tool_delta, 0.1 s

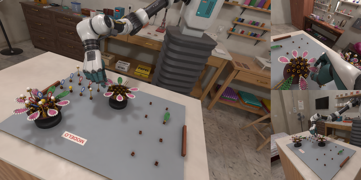R -76 350 484, 35 94 0, 4 -1 -100, 12, tips 16 28 124, 16 65 126, 7 44 70, -10 40 62, -22 39 57. Base. Camera 475, 10 60 79, 99 -16 0

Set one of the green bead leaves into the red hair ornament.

R498499504500500500488t500503499i500497499m500500501r500500501l500500501 B500500500
